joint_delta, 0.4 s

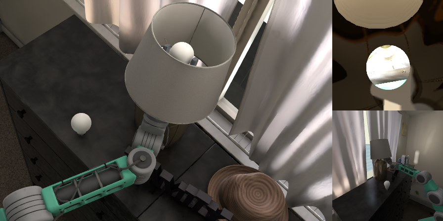R joints 65 32 3 59 -49 -60 162, 473 -530 402, 50 -20 84, 53 84 -11, 66. Torso joints 516. Camera -161 -346 1271, 48 -15 -87, -2 -99 16

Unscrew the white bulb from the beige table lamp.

R372394506647956441549490
